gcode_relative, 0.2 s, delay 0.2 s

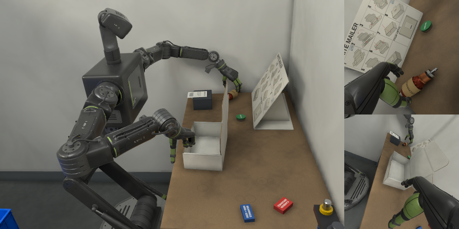R 326 -232 182, -1 -1 -100, 33 94 -1, 96, tips 15 -12 123, 24 105 125, 6 106 125, -10 40 66, -21 39 60. L 476 576 75, 8 25 -96, -89 45 4, 66, tips 15 -6 124, 24 -87 125, 6 -87 125, -10 -40 66, -21 -39 59. Base. Camera 570 -1181 884, -23 85 -48, 97 21 -11

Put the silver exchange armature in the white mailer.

T1 G91 G1 X0.0 Y0.0 Z0.0 A0.0 B0.0 C0.0 S95.5
T2 G91 G1 X0.3 Y1.2 Z-20.4 A0.2 B0.3 C-0.3 S66.1
